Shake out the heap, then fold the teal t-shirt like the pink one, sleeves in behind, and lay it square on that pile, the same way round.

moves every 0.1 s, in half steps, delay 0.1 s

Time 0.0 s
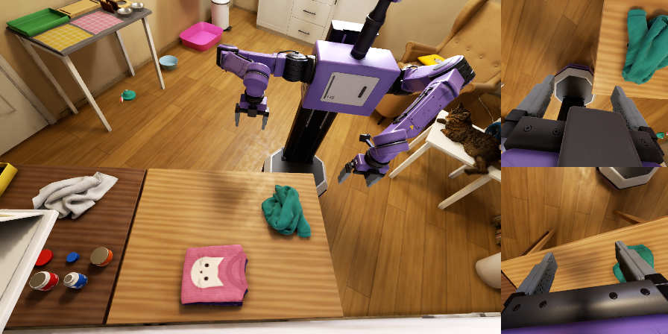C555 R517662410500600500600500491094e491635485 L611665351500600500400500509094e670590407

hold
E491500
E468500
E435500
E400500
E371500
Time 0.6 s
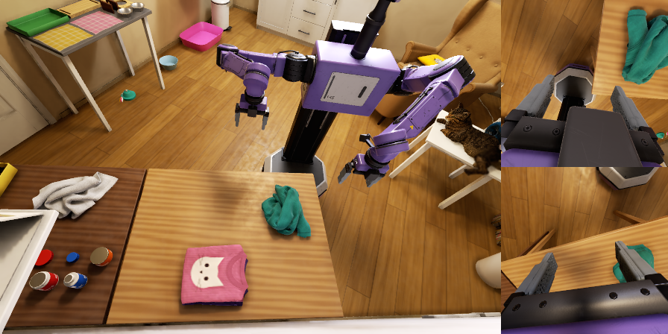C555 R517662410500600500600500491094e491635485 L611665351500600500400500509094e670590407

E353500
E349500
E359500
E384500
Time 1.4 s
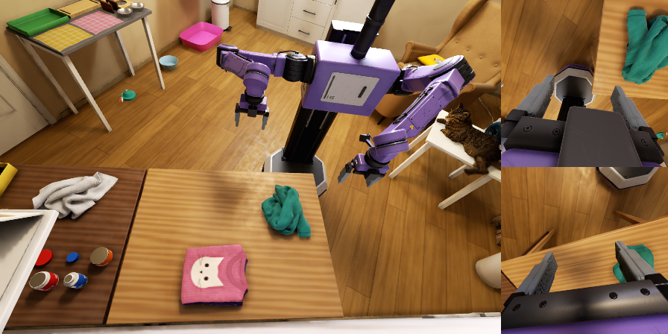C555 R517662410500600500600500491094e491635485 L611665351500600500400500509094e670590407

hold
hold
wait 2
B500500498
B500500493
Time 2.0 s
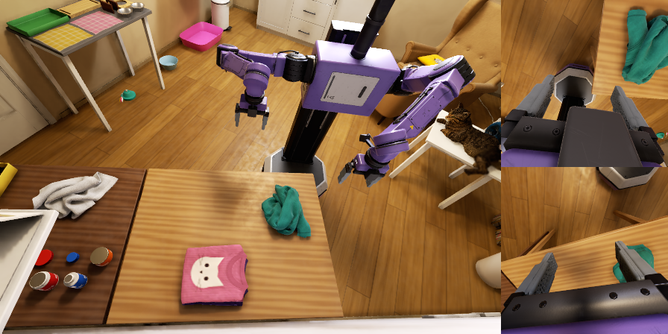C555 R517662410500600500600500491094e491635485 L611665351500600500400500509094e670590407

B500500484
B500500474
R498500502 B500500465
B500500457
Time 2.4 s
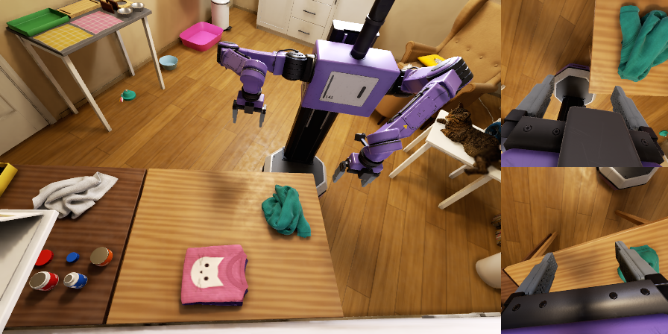C555 R514662415500600500599500486094e491635490 L605665351500600500401500514094e667590406

L498500502 B500500449
R500500502 B500500442
L498500502 B500500435
L498498500 B500500429
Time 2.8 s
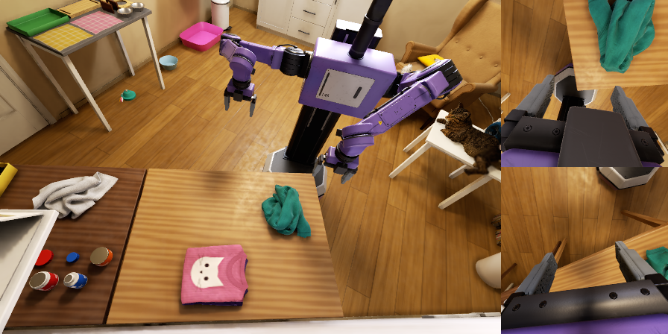C555 R505662432500600500596500472094e493635508 L585665356500600500404500528094e656590401

R498500502 L498498500 B500500424
B500500420
B500500416
R501498502 B500500412
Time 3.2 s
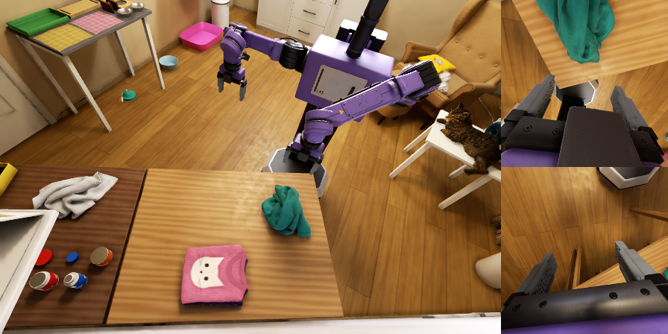C555 R496662460500600500588500452094e500635535 L558665368500600500412500548094e637590396

B500500410
L499500503 B500500409
B500500409
B500500410
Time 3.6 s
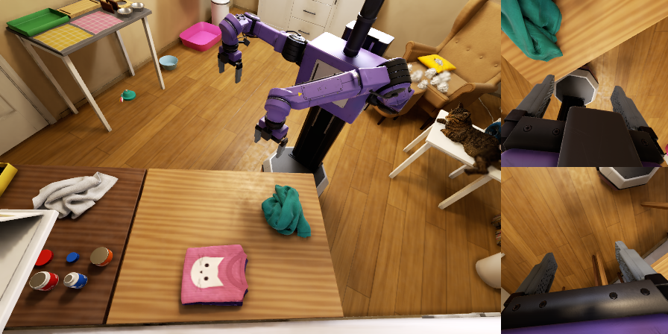C555 R494662493500600500573500432094e516635564 L531665388500600500427500568094e615590396

B500500412
L502500499 B500500415
B500500418
R501500499 B500500422
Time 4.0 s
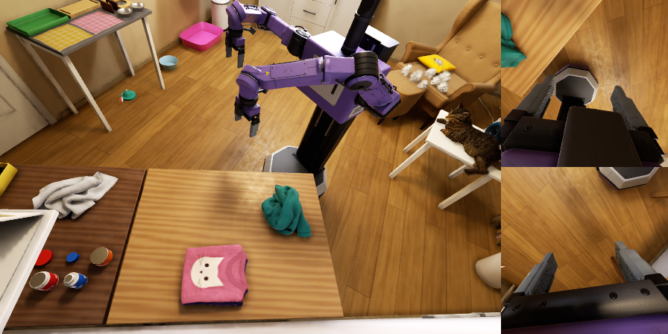C555 R500662528500600500552500415094e545635593 L509665417500600500448500585094e589590404

B500500427
B500500433
B500500440
B500500448
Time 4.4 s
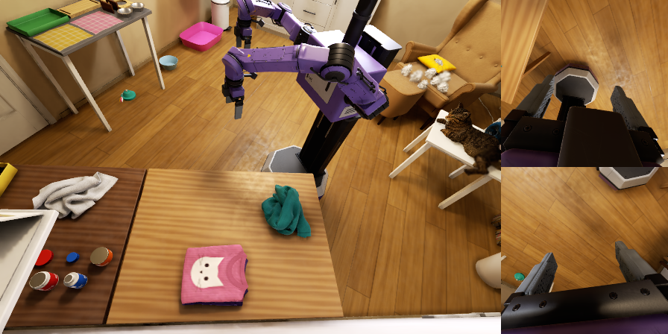C555 R509662548500600500537500407094e562635604 L499665438500600500463500593094e577590410

B500500455
R499500497 L502500496 B500500463
B500500472
R499500497 B500500481
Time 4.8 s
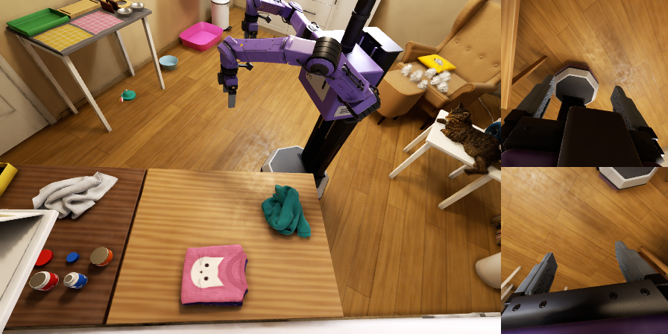C555 R518662562500600500525500403094e578635612 L494665454500600500475500597094e568590417

B500500490
R500498496 L500500496 B502500497
B508500501
B516500501
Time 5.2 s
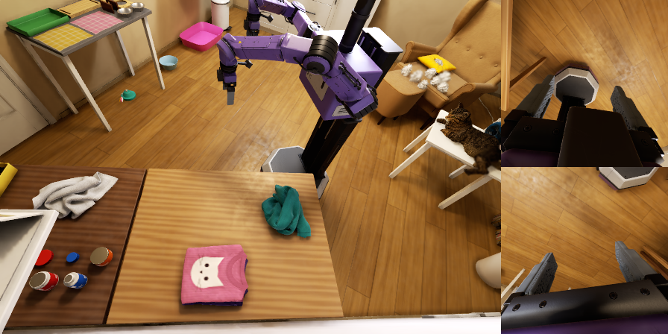C555 R520662564500600500523500403094e582635613 L493665457500600500477500597094e565590419

B525500500
B533500500
R496502500 B542500500
L498500499 B549500500
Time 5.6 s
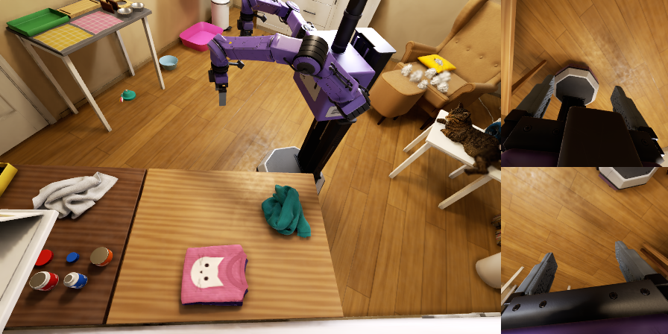C555 R509662562500600500523500403094e573635611 L483665454500600500477500597094e557590417

B555500500
B560500500
B566500500
B570500499
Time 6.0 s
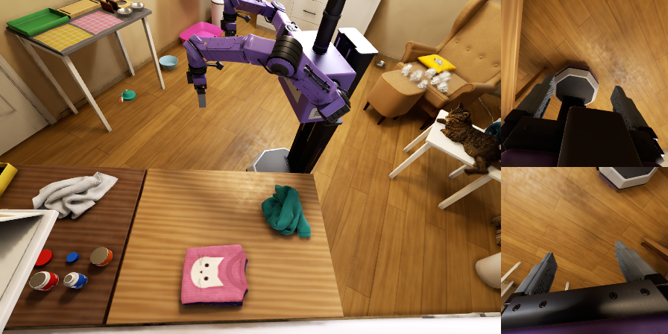C555 R487662557500600500523500403094e553635606 L461665449500600500477500597094e536589412

B574500499
B576500500
B578500500
B578500500
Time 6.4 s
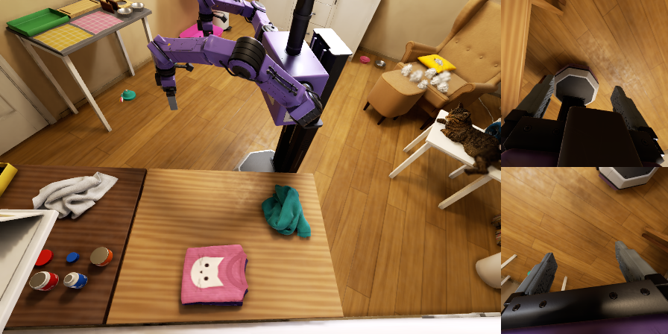C555 R458662550500600500523500403094e525635600 L432665442500600500477500597094e508589405

B577500500
B576500500
B573500500
B570500499
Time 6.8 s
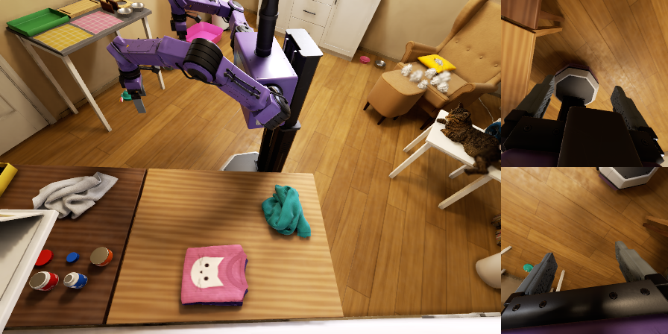C555 R428662543500600500523500403094e494635592 L402665435500600500477500597094e478589398

B565500500
B560500500
B554500500
B548500499
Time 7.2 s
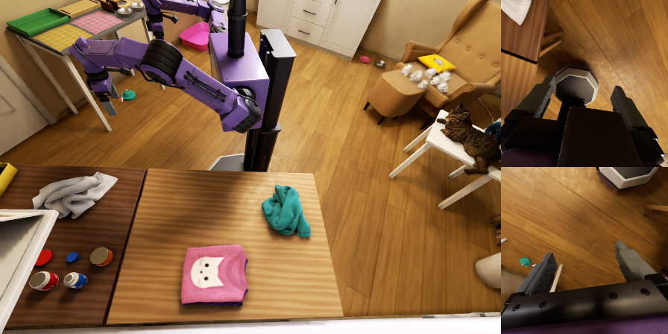C555 R403662537500600500523500403094e469635586 L377665429500600500477500597094e452590392

B541500499
B533500500
B524500500
B515500500
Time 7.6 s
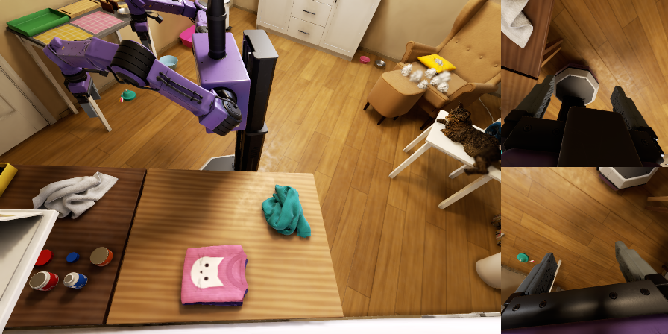C555 R388662534500600500523500403094e452635583 L361666426500600500477500597094e435590388

B507500500
B502500504
B500500510
B500500519
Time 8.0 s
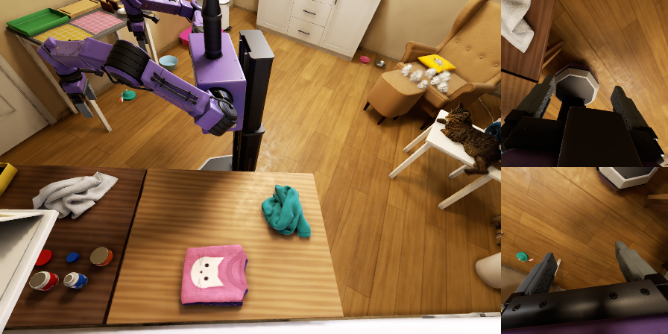C555 R385662533500600500523500403094e448635582 L359665425500600500477500597094e431590387

B500500528
R497500497 L500502496 B500500537
B500500545
B500500552
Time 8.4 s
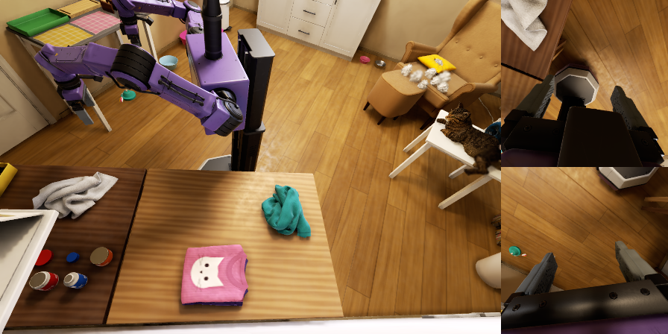C555 R379662524500600500531500405094e439635578 L362665414500600500469500595094e436589383

B500500558
R499500497 B500500564
L501500498 B500500570
B500500576
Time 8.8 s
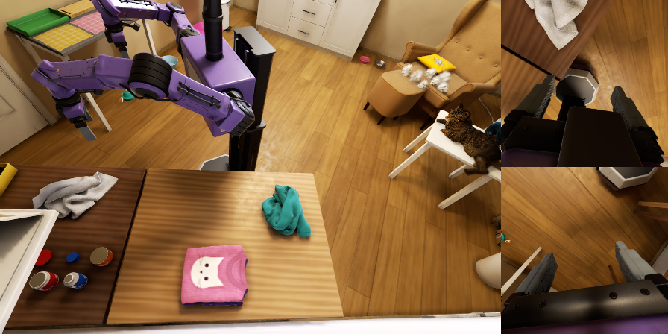C555 R369662504500600500546500411094e420635569 L371665393500600500454500589094e448589375

B500500581
R501498498 B500500584
L501498499 B500500587
B500500589
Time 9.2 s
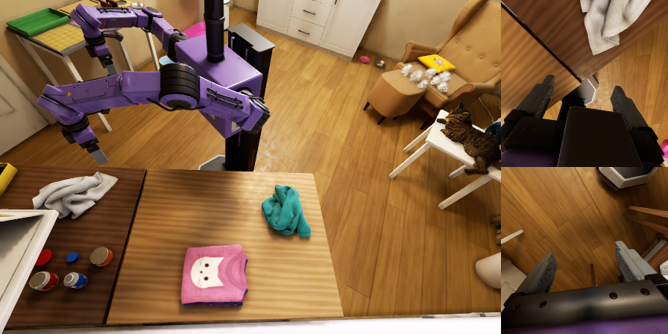C555 R361662475500600500565500424094e397635550 L387665367500600500435500576094e466589368

R502500499 B500500591
L502500499 B500500592
B500500591
B500500590
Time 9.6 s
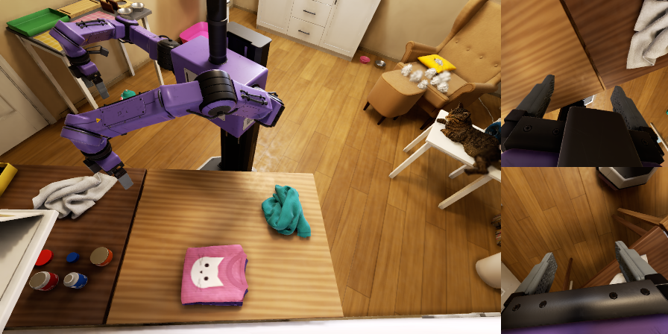C555 R360662441500600500582500443094e376635523 L412665344500600500418500557094e489589364

B500500588
B500500586
B500500582
B500500577
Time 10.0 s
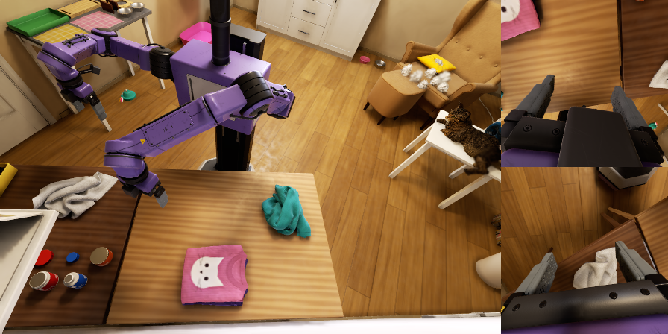C555 R367662410500600500593500464094e362635493 L441665328500600500407500536094e511589366

B500500572
B500500566
B500500560
R500498502 L498500500 B500500553
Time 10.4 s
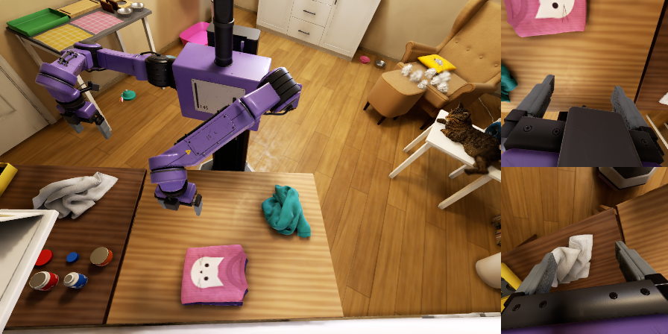C555 R379662384500600500599500485094e357635460 L470665320500600500401500515094e532589373

B500500546
R498500502 B500500538
R498500502 L498498502 B500500530
B500500522
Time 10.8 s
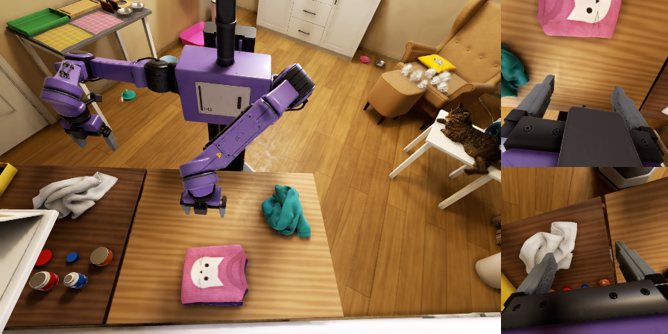C555 R387662373500600500600500495094e357635448 L484665318500600500400500505094e539589377

B500500513
R498500504 L498500502
hold
L498500500
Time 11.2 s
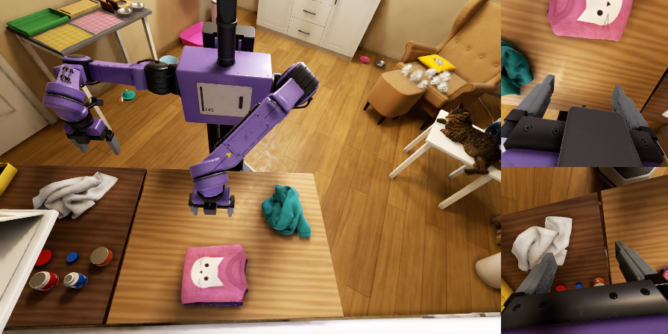C555 R390662370500600500600500498094e357635442 L488665318500600500400500502094e542589379

R500500500
hold
hold
hold
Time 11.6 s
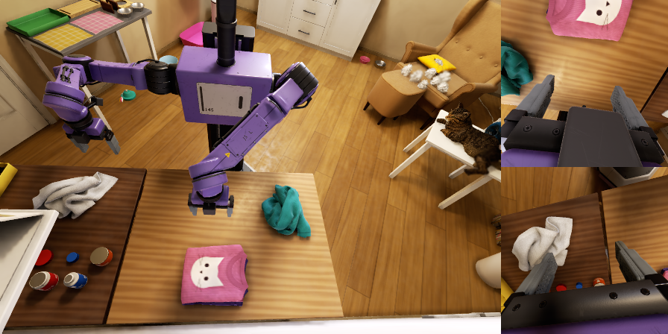C555 R389662370500600500600500498094e357635443 L487665318500600500400500502094e542589379

hold
E509500
E530501
E560503
E594504
E624506
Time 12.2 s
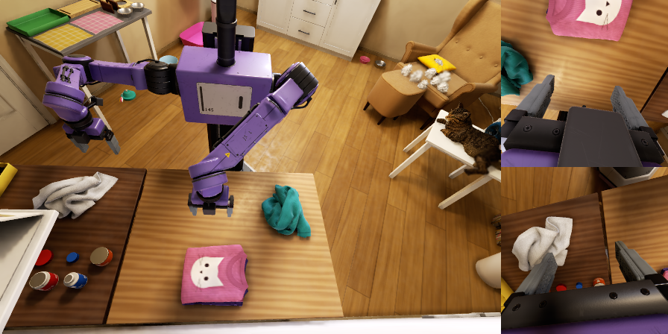C555 R389662370500600500600500498094e357635443 L487665318500600500400500502094e542590379

E648507
E662508
E667508
E662508
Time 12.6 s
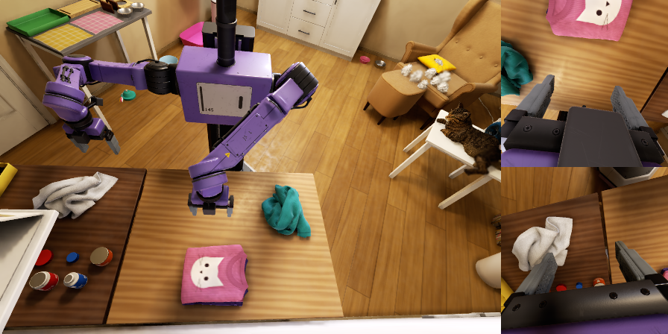C555 R389662370500600500600500498094e357635443 L487665318500600500400500502094e542590379

E647507
E623506
E591504
E556503
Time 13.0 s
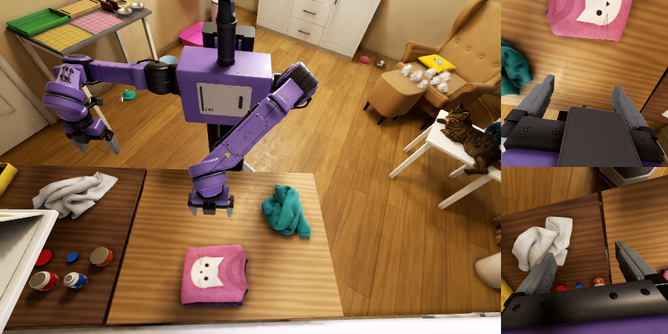C555 R389662370500600500600500498094e357635443 L487665318500600500400500502094e542590379

hold
hold
hold
hold
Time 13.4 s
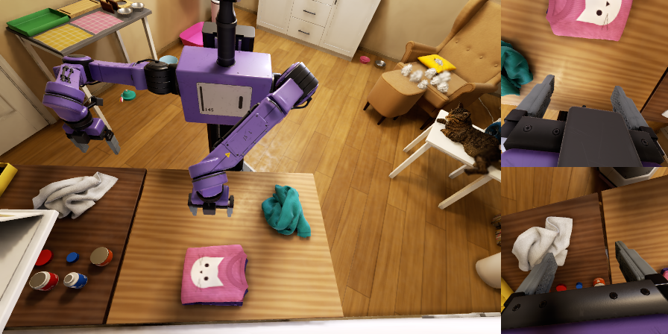C555 R389662370500600500600500498094e357635443 L487665318500600500400500502094e542590379

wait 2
L522500504
L546500506500500500495
L580502510
L604504516
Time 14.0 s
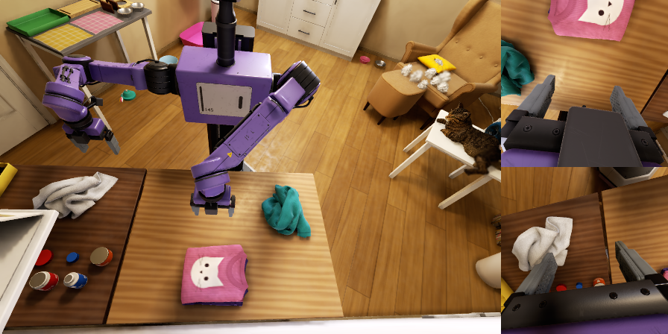C555 R389662370500600500600500498094e357635443 L490665319500600500400500502089e544588380

L616506520500498500500
L620510522500498500494e590476528
L616512524e588482528
L614516526e586488530
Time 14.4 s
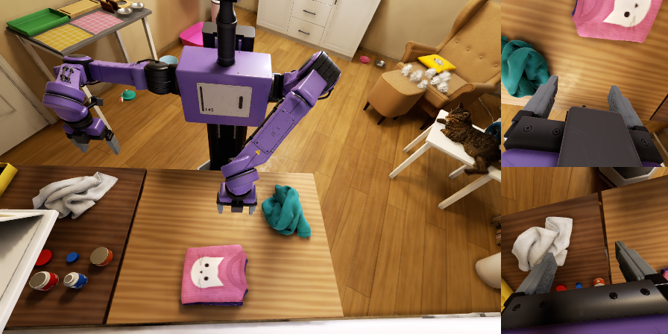C555 R389662370500600500600500498094e357635443 L508666321500600499400500501083e557583384

L610516528e578490532
L606520530502498500494e574494534
L602520530e572498534
L600524532e568500536
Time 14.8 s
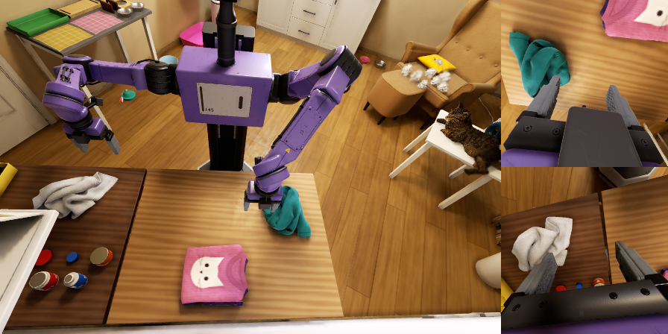C555 R389662370500600500600500498094e357635443 L527669325499600500400499501077e571581389

L596526532500498498500e564502536
L592528534500498498494e562506538
L588528534
L586530536500498498495
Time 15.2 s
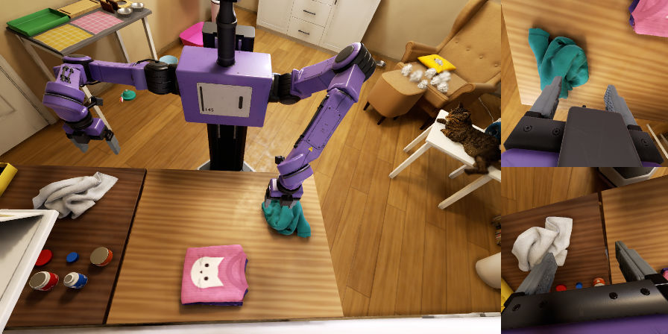C555 R389662370500600500600500498094e357635443 L543673330500600500400500499071e583581395

L584532536
L580536538500500500492
L576548540502500500500e554520532
L572560544502500500492e552526528
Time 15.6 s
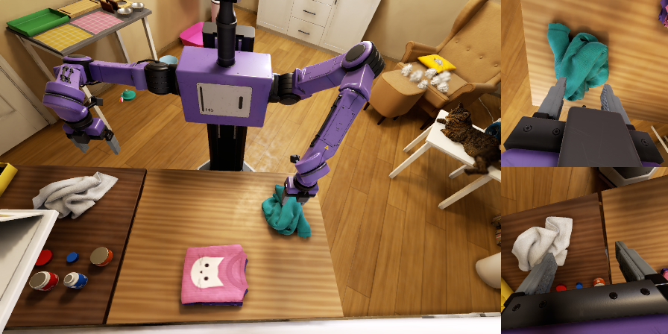C555 R389662370500600500600500498094e357635443 L558678336500600499400500499058e592583402

L570572546e548528524
L564576546500500498496e542528520
L552570540e532524516
L538556532
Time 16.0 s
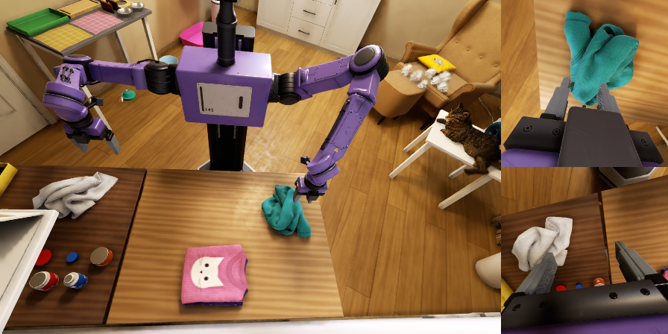C555 R389662370500600500600500498094e357635443 L570690343500600500400500499046e601588406

L524534520500500500500
hold
hold
hold
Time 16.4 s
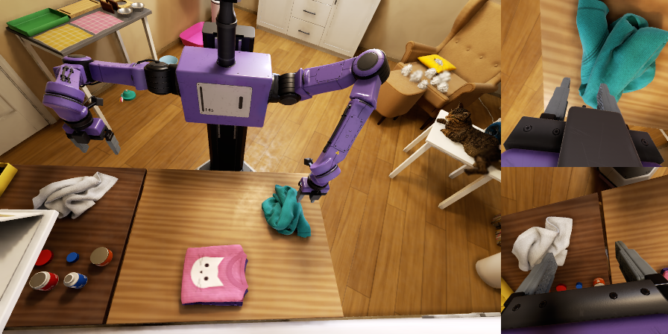C555 R389662370500600500600500498094e357635443 L575697348500600500400500499046e604591407

hold
L510506500500500506500
L520516500500500512496
L532528500500500522500
L534540500500500528500
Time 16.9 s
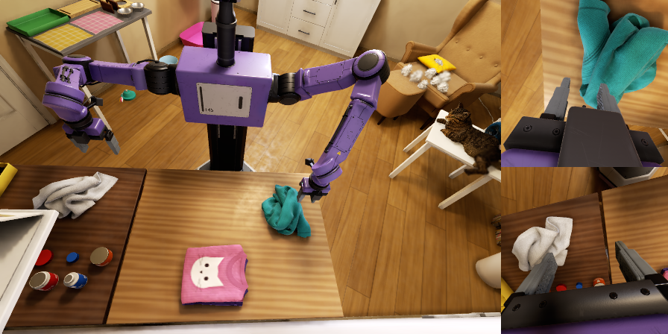C555 R389662370500600500600500498094e357635443 L576698348497600500400497499043e606592408

L524550500500500528500
L512556500500500522500e540566508
L496558500500500514500
L484558500498500506497
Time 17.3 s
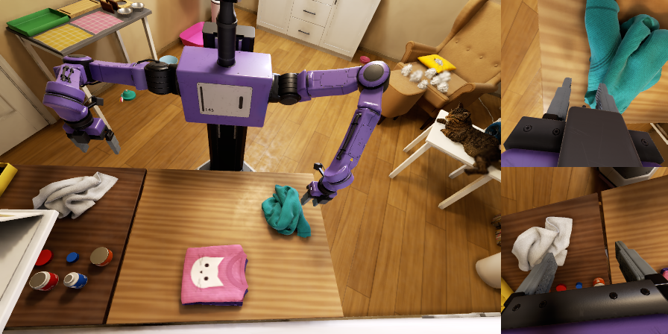C555 R390662370500600500600500498094e357635443 L580707348481598500402481499042e615605411

L476548500498500502497
L476534500
L482518498
hold
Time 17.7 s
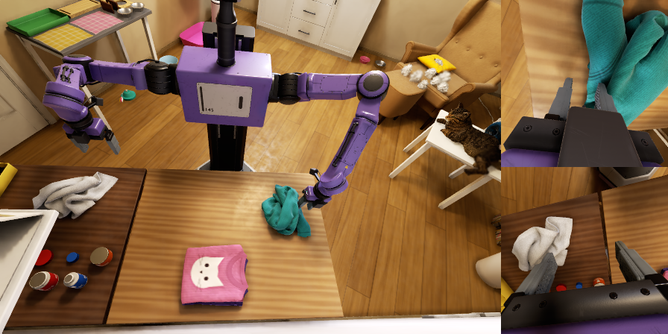C555 R389662370500600500600500498094e357635443 L577714348479598500402479499039e615607408

hold
hold
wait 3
L498504502
L498508502
